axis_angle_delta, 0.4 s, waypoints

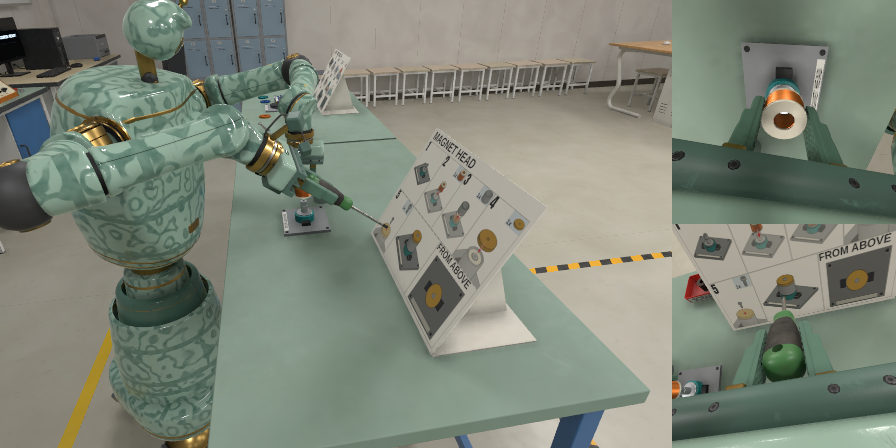R 596 -257 221, 70 36 -62, 39 -92 -9, 32. L 478 8 104, 0 0 -100, -99 -16 0, 41. Base. Camera 739 -954 540, -16 86 -48, 99 17 -2

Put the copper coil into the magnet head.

right position: 0.0 0.0 0.0; rotation: -0.09 -0.81 -0.58 0.1; gripper: 0.0
left position: -0.5 1.7 -1.5; rotation: 0.72 0.69 0.05 0.5; gripper: 3.1
base: 0.0 0.0 0.0
